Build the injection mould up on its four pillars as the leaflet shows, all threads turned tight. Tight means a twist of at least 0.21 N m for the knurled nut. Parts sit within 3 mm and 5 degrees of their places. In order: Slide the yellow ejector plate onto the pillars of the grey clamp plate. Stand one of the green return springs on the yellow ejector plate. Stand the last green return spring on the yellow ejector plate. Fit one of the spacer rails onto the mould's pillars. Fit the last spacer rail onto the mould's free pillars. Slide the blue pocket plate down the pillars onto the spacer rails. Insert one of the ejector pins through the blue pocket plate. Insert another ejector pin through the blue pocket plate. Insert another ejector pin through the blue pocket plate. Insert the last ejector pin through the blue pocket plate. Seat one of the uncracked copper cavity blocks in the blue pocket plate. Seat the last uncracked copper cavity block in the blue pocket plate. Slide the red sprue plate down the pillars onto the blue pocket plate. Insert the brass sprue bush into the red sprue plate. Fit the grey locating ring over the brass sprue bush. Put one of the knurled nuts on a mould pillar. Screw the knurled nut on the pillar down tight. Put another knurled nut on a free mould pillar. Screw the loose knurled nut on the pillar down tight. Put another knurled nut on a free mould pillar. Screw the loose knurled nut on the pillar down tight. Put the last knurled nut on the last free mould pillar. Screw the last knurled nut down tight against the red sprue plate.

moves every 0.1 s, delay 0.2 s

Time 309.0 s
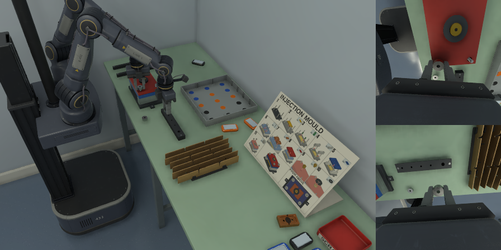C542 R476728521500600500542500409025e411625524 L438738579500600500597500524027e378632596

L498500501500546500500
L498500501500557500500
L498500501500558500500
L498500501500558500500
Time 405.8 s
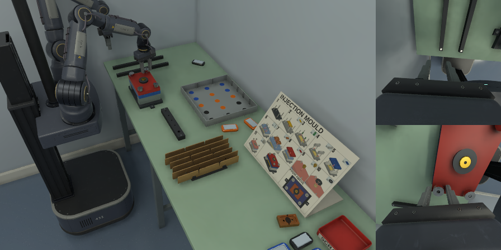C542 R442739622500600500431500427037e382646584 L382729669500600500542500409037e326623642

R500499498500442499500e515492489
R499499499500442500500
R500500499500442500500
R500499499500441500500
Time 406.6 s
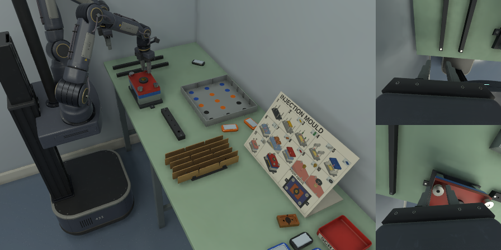C542 R441739622500600500581500442037e396639573 L383729669500600500542500409037e326623642

R500499498500442500500e517498489
R500500499500443500500
R499499500500441500500
R500499499500442500500
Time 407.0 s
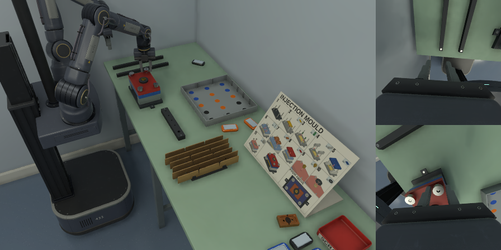C542 R442739621500600500598500521037e404637567 L383729669500600500542500409037e326623642

R500499498501442499500
R499500498501441499500e515502490
R499499498500441500500
R499499499500442500500
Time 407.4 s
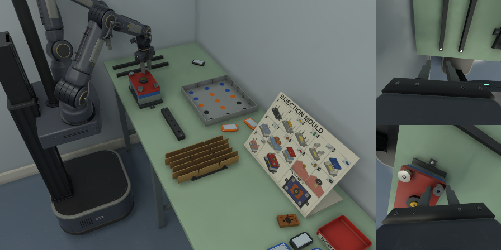C542 R441739622500600500549500587037e411638562 L382729669500600500542500409037e326623642

R500499499500442500500
R500500499500441500500
R499500499500441500500e515506493
R499500499500441500500
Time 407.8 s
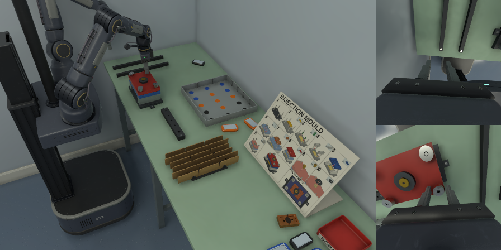C542 R441739622500600500467500594037e418639558 L382729669500600500542500409037e326623642

R499499499501454500463e519509490
R500499499501477500500
hold
hold
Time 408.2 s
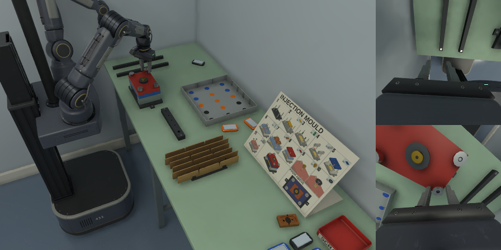C542 R441739622500600500410500543037e425642555 L382729669500600500542500409037e326623642

R499499499500500500500
hold
R499499499500513500500
R499500499500535500500
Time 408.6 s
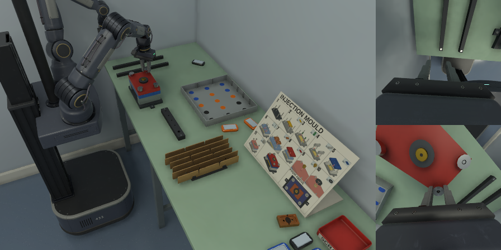C542 R441739622500600501407500538025e426643554 L382729669500600500542500409037e326623642

R499500499500552500500
R500500499500557500500
R500500499500558500500
R500500498500558500500
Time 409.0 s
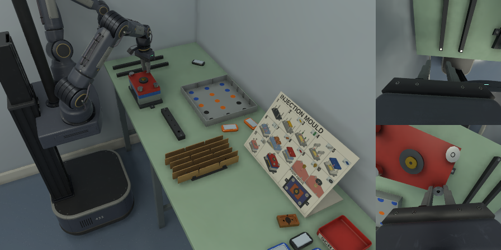C542 R441739622500600501432500573025e423641555 L382729669500600500542500409037e326623642

R500500498500558500500
R500500498500558501500e482496511
R500500498500558501500
R500500498500559500500
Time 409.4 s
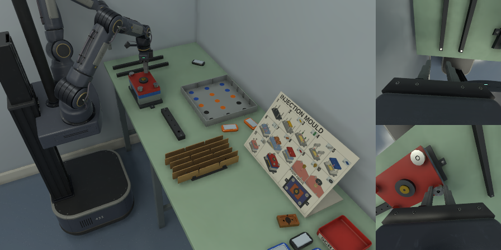C542 R441739622500600500509500600025e417639559 L382729669500600500542500409037e326623642

R500500498500558500500
R500500498500558500500
R499500498500560500500
R499500498500558501500e481500513
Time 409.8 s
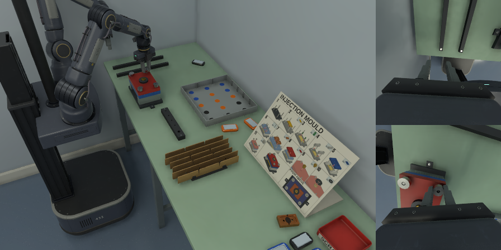C542 R441739622500600501580500560025e410638563 L382729669500600500542500409037e326623642

R499500498500559501500
R499500498500558500500
R499500498500560501500
R499500498500557501500
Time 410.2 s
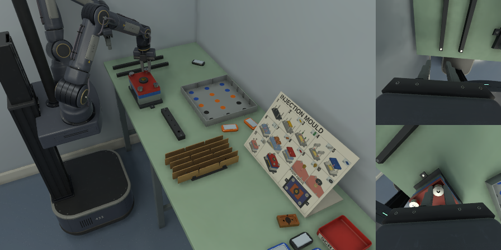C542 R441739622500600501598500480025e402637569 L382729669500600500542500409037e326623642

R499500498500558501500
R499500498500559501500e480507515
R499500498500559501500
R499500498500558500500
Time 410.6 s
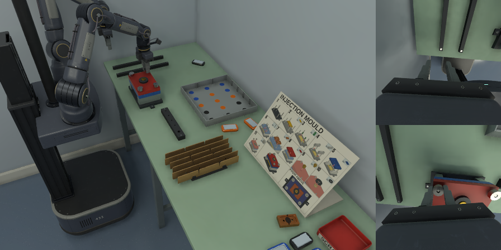C542 R441739622500600500549500413025e395639574 L382729669500600500542500409037e326623642

R499500498500559500500
R499500498500558500500
R499500498500558500500e483513514
R499500498500558501500
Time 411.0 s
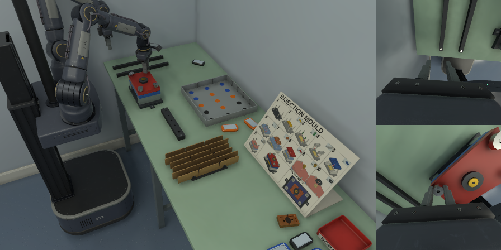C542 R441739622500600500467500406025e387642579 L382729669500600500542500409037e326623642

R499500498500546500500
R499500499500523500500
hold
hold
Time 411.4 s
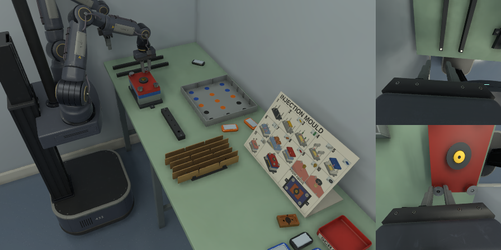C542 R441739622500600500410500456025e381647584 L382729669500600500542500409037e326623642

hold
R499500499500500500512
hold
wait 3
R500499498
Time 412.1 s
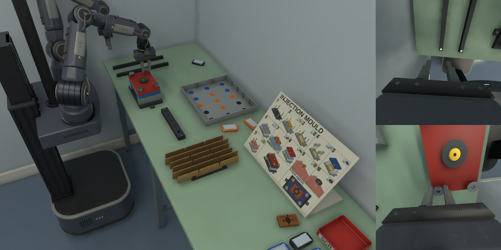C542 R441739622500600500408500462025e380647585 L382729669500600500542500409037e326623642

R500499498501487500500
R500499498501465500500
R500499499500448500500e513491491
R500499499500441499500
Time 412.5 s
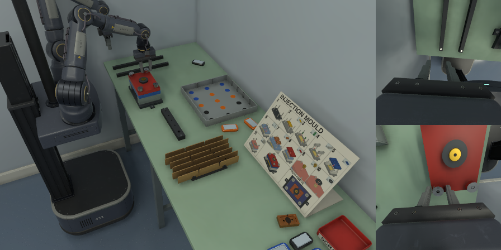C542 R441739622500600500410500456037e381647584 L382729669500600500542500409037e326623642

R500499499500441499500
R500499498500442500500
R500499499500442500500
R500499499500441500500e517494489
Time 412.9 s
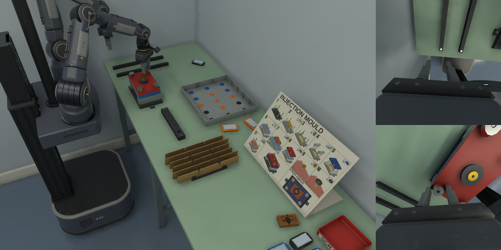C542 R441739622500600500469501405037e387642579 L382729669500600500542500409037e326623642

R499499499500441500500
R499499499500442500500
R500499499500441500500
R500499499500442500500
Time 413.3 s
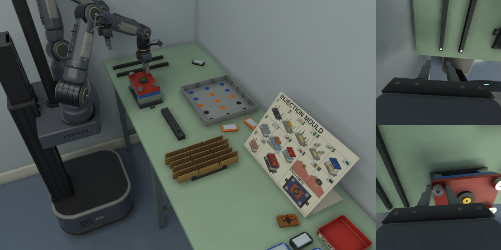C542 R441739622500600500550500413037e394639574 L382729669500600500542500409037e326623642

R499499499500441499500
R499499499501441499500e516498489
R499500499500442500500
R500500498500441500500
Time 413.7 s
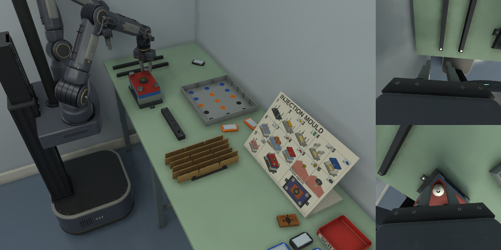C542 R441739622500600500598500480037e403637568 L382729669500600500542500409037e326623642

R500499498500441500500
R500499499500442500500
R499499499500442500500e516503491
R499499499500442500500
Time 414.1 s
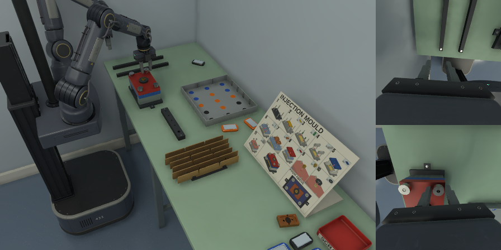C542 R441739621500600500580500560037e410638563 L382729669500600500542500409037e326623642

R499499499501442500500
R500500499501442500500
R500500498500442499500
R499499499500442499500e513506493
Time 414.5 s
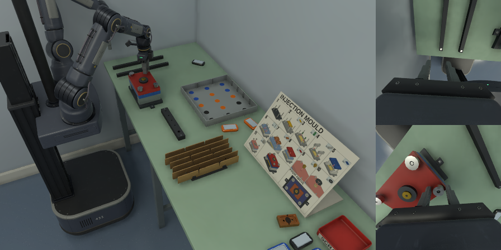C542 R441739622500600500507500600037e417639559 L382729669500600500542500409037e326623642

R499499499500441500500
R500500499500442500500
R500500499500455500463
R499499499500477500500
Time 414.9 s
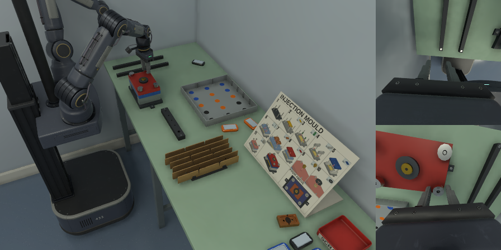C542 R441739622500600500431500572037e424642555 L382729669500600500542500409037e326623642

R499499499
hold
hold
hold
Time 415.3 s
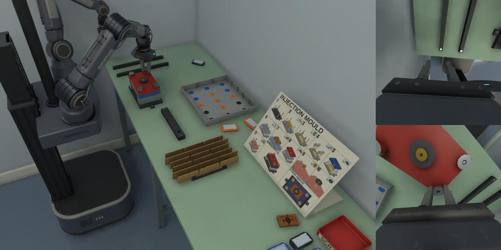C542 R441739622500600500407500537025e427644554 L382729669500600500542500409037e326623642

R499499499501513500500
R499499499501535500500
R499500499500552500500
R499500499500557500500
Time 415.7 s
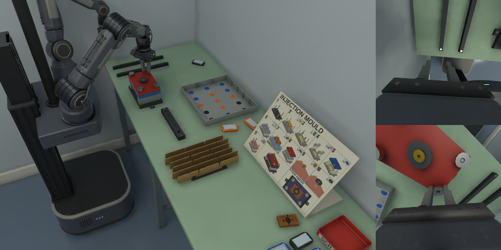C542 R441739622500600500413500550025e427643554 L383729669500600500542500409037e326623642

R499500499501558500500
R499500499501559501500
R500500498500559501500
R500500498500558500500
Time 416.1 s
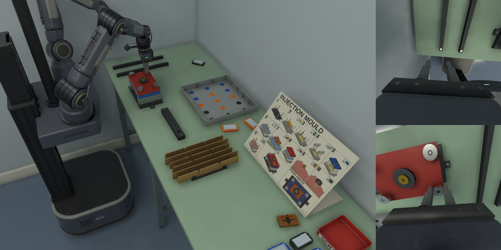C542 R441739622500600500478500597025e421641557 L382729669500600500542500409037e326623642

R500500498500559500500
R500500498500559500500
R499500498500558500500e481497512
R499500498500559500500
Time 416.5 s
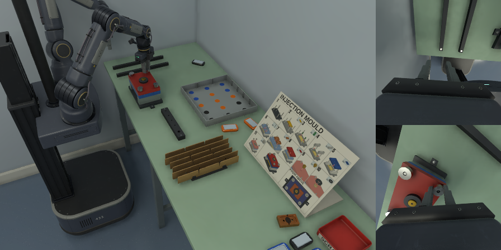C542 R441739622500600500558500582025e415639561 L382729669500600500542500409037e326623642

R499500498500558500500
R499500498500557500500
R499500498500558500500
R499500498500558500500e481502513
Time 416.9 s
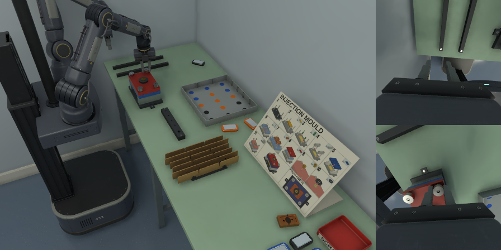C542 R441739622500600500600500510025e407637565 L382729669500600500542500409037e326623642

R499500498500559500500
R499500498500559500500
R499500498500559500500e481505514
R499500498501559500500
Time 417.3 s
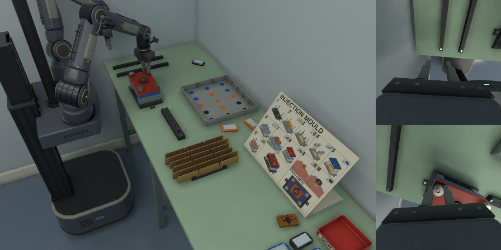C542 R441739622500600500574500433025e400638570 L382729669500600500542500409037e326623642

R499500498501557500500
R499500498500559501500e482508515
R499500498500559501500
R499500498500559500500
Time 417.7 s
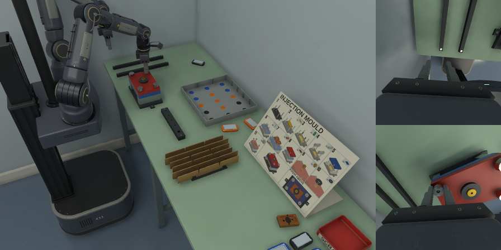C542 R441739622500600500499500400025e392640575 L382729669500600500542500409037e326623642

R499500498500558500500
R499500498500558500500
R499500498500546500500e487511511
R499500498500524500500
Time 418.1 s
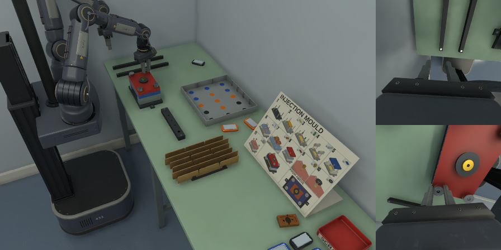C542 R441739622500600500424500434025e385644581 L382729669500600500542500409037e326623642

hold
hold
R499500499500499500512
hold
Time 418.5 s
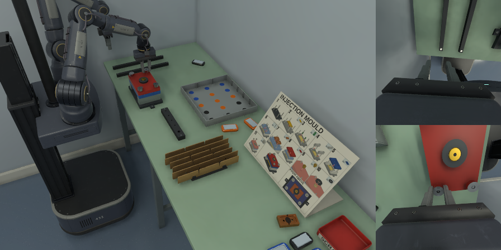C542 R441740622500600500408500462025e381646584 L382729669500600500542500409037e326623642

hold
hold
R500499498500496500500
R500499498500477500500
R500499499500455500500
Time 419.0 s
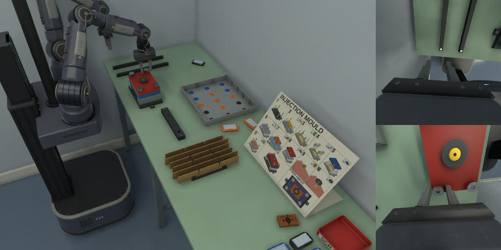C542 R441740622500600500408500461037e382646584 L382729669500600500542500409037e326623642

R500499499501444500500e515490489
R500499499501441500500
R500499498500442500500
R500499499500441499500
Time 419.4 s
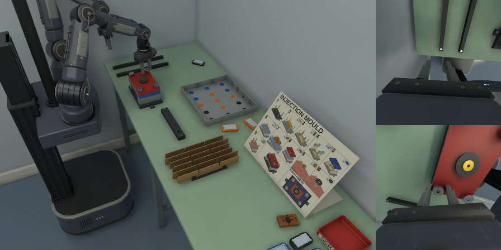C542 R441740622500600501441500419037e386643581 L382729669500600500542500409037e326623642

R499499499500441499500
R499499499500442500500
R500499499500441500500e518496488
R500499499500442500500
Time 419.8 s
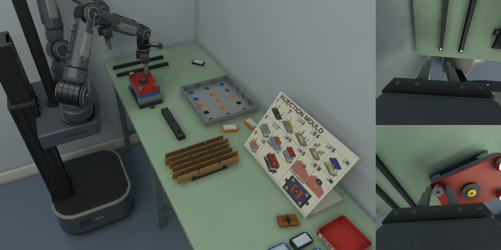C542 R441740622500600500520500402037e393639575 L382729669500600500542500409037e326623642

R499499498500441500500
R499499499500442500500
R500500499500441499500
R500500499500441499500e516500490
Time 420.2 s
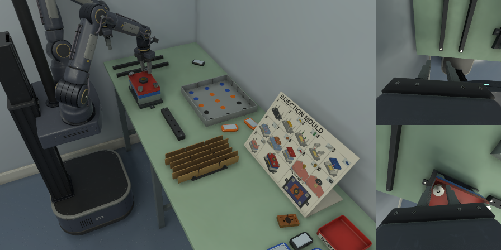C542 R441740622500600500587500450037e401638570 L382729669500600500542500409037e326623642

R499499499500443500500
R499499499500441500500
R500499499500441500500
R500499498500441500500
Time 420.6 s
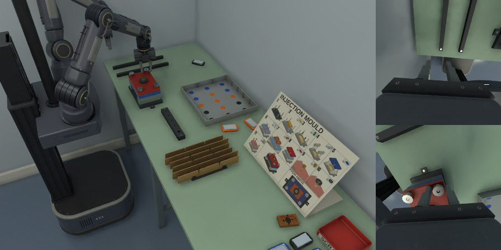C542 R441740622500600500595500532037e408638565 L382729669500600500542500409037e326623642

R499499499500443500500e515503491
R499499499501442500500
R499500499501441500500
R500500498500442500500
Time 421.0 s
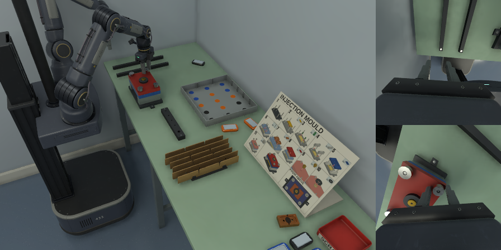C542 R441740622500600500539500592037e416639560 L383729669500600500542500409037e326623642

R499500498500442500500
R500499499500441499500e514507493
R500499499500442499500
R499499499500447500463
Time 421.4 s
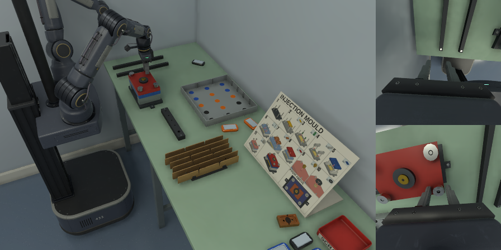C542 R441740622500600500456500590037e423641556 L382729669500600500542500409037e326623642

R499499499500465500500
hold
R499500499500498500500
hold
